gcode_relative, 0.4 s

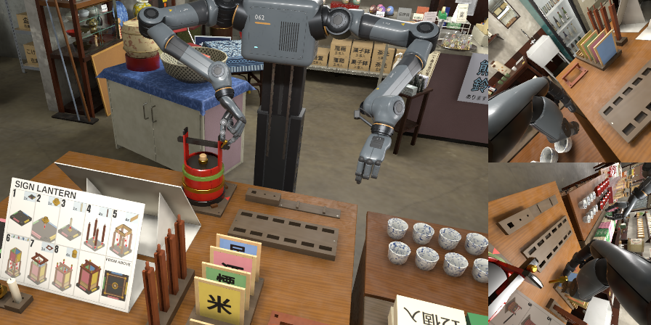R 506 -63 295, 56 -20 -80, 3 98 -22, 0, tips 15 36 123, 25 58 124, 6 45 64, -14 43 57. L 555 391 274, 0 0 -100, -99 17 0, 7, tips 16 -30 123, 25 -63 125, 6 -44 75, -13 -40 66. Base. Camera 1661 328 938, -82 -23 -51, -29 96 4

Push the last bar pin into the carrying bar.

T1 G91 G1 X2.7 Y-40.3 Z25.7 A-0.1 B8.5 C14.2 S0.2
T2 G91 G1 X0.0 Y0.0 Z0.0 A0.0 B0.0 C0.0 S7.3
